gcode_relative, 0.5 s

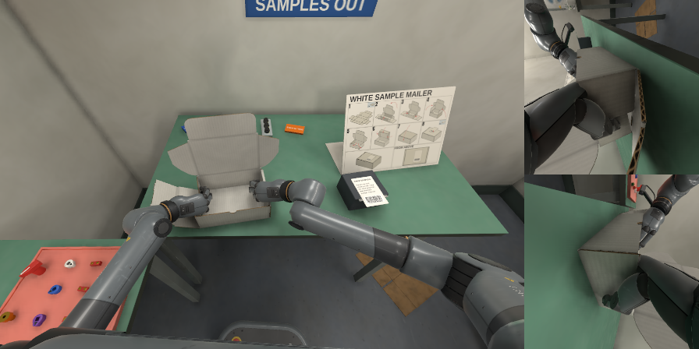R 574 19 38, 74 15 -66, -20 98 0, 12, tips 18 34 123, 25 62 123, 6 64 122, -14 66 121. L 529 233 43, 84 10 -53, -11 99 2, 0, tips 18 -36 123, 24 -52 125, 6 -50 124, -13 -49 121. Base. Head 3 50. Camera 135 3 649, 64 3 -77, 5 -100 0

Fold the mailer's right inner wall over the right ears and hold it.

T1 G91 G1 X-0.3 Y-0.4 Z2.2 A0.0 B0.0 C0.0 S0.0
T1 M100 (thumb) 0.3 2.5 -0.5
T2 G91 G1 X-30.5 Y0.4 Z54.2 A-1.9 B8.9 C4.0 S18.2
T2 M100 (thumb) -0.7 10.5 0.4
T2 M100 (index) 1.2 -14.5 0.3
T2 M100 (middle) 0.0 -13.4 0.2
T2 M100 (ring) -1.2 -9.2 0.2
